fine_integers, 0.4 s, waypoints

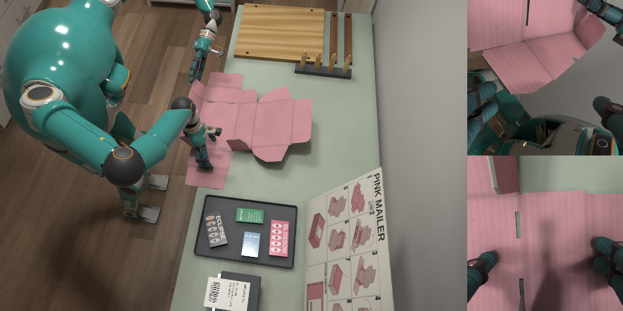R 477 -127 21, 27 -2 -96, 2 -100 3, 101, tips 0 -60 146, 12 58 147, -12 59 146. L 361 158 75, -20 -86 -46, 13 -49 86, 100, tips 0 59 146, 12 -57 146, -12 -58 146. Base. Camera 692 -752 1095, -11 50 -86, 99 16 -3
47654,-12712,2066,30899,381,4234,10106,0,-5953,14567,1151,5818,14655,-1152,5908,14645,36095,15806,7533,20620,66,-2894,9970,0,5922,14554,1152,-5742,14646,-1152,-5774,14638,0,0,0

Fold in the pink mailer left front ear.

47649,-12847,1010,30968,390,4146,8618,0,-5715,14635,1152,5793,14658,-1151,4993,14840,39970,12244,9560,20651,-327,-2265,9984,0,5899,14552,1152,-5767,14632,-1152,-5744,14690,16,-16,0
